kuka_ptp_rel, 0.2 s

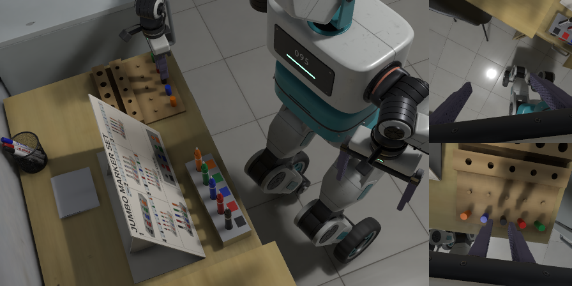R joints 88 95 -91 126 -92 87 -132, 311 -414 76, 0 0 -100, -29 -96 0, 34. L joints 159 78 -114 128 -51 115 -105, 249 330 306, 0 0 -100, 33 -94 0, 128. Torso joints 276. Base. Camera 820 625 1398, -30 -46 -84, -79 61 -6

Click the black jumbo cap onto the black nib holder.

R: PTP_REL {A1 -0.64, A2 1.01, A3 -0.52, A4 -0.52, A5 -0.42, A6 -1.08, A7 -1.29}
